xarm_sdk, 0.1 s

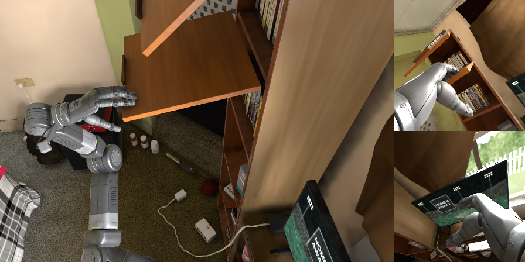R 393 -191 441, 60 66 -45, 75 -66 2, 96, tips 15 -12 123, 21 106 124, 4 106 125, -13 107 122, -28 104 102. L 317 393 643, 82 -32 -48, -45 17 -88, 96, tips 15 12 123, 21 -106 124, 4 -107 125, -13 -107 122, -28 -104 102. Camera 225 -195 1253, 30 56 -77, 88 -48 -1
right.set_servo_cartesian([392.6, -191.0, 440.7, 177.6, -63.0, 50.7])
right.set_gripper_position(850)
right.move_thumb(14.9, -12.0, 123.1)
right.move_index(21.1, 105.6, 124.2)
right.move_middle(3.9, 106.3, 125.3)
right.move_ring(-12.5, 106.7, 121.6)
right.move_little(-28.2, 104.3, 102.2)
left.set_servo_cartesian([317.0, 393.4, 642.7, -118.8, -0.1, -111.2])
left.set_gripper_position(850)
left.move_thumb(15.0, 12.1, 122.9)
left.move_index(21.2, -106.2, 123.8)
left.move_middle(3.8, -107.1, 125.4)
left.move_ring(-12.6, -106.8, 121.6)
left.move_little(-28.0, -104.3, 102.3)

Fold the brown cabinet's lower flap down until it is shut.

right.set_servo_cartesian([392.8, -190.7, 440.7, 177.5, -63.0, 50.7])
left.set_servo_cartesian([331.1, 389.3, 592.9, -117.1, -0.1, -111.7])
left.move_thumb(15.1, 12.2, 122.9)
left.move_index(21.2, -105.6, 124.0)
left.move_middle(3.8, -106.3, 125.6)
left.move_ring(-12.6, -107.1, 122.0)
left.move_little(-28.2, -104.5, 102.1)
